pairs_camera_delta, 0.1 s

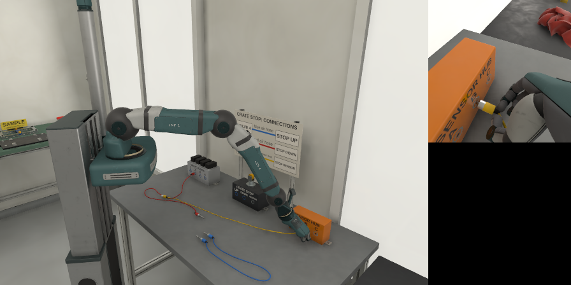R 354 383 1253, 17 59 79, 62 56 -55, 1, tips 17 34 107, 19 58 108, 7 43 74. Base. Camera 1625, -1 -94 -33

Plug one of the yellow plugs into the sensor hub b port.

position x=+6 y=-3 z=+4 rotation rx=+0.0 ry=-0.2 rz=-0.1 grip=-1 thumb thumb_x=+1 thumb_y=+4 thumb_z=-2 index index_x=+0 index_y=-2 index_z=-2 middle middle_x=+0 middle_y=+0 middle_z=+0 | base forward=+0 left=+0 turn_left=+0.0
